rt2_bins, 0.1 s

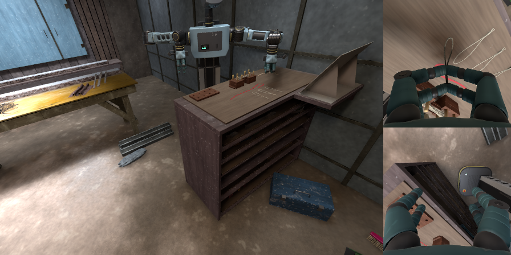R 399 -215 1028, 0 0 -100, -100 0 0, 89, tips 18 -53 131, 19 53 131, -19 53 131, -19 -53 131. L 467 383 975, 1 0 -100, 99 -14 1, 0, tips 19 3 110, 19 -6 110, -19 -4 110, -19 5 110. Base. Camera 1682 -66 1403, -82 -8 -57, -4 100 -8

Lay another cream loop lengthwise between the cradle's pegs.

0 128 128 128 128 128 128 51 128 128 128 128 128 128 128 128 128 128 128 128 123 117 132 128 128 153 255 128 128 128 128 128 128 128 128 128 128 128 128 128 128 128
